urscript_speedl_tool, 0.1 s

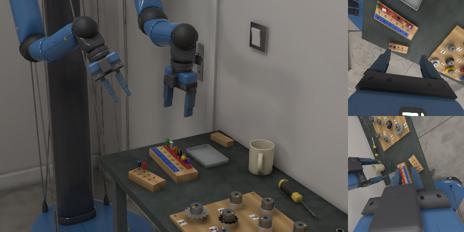R -151 594 1607, 48 83 -28, -87 42 -25, 30. L 16 641 1632, -7 100 4, 69 8 -72, 78. Camera 1671, 0 38 93, 100 -1 0

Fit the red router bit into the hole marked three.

speedl(in_tool([-0.006, -0.088, 0.012, 0.12, 0.15, -1.03]), a=5) # right
rq_move(175) # right
speedl(in_tool([-0.087, 0.024, -0.024, 0.08, 0.00, 1.72]), a=5) # left
rq_move(52) # left
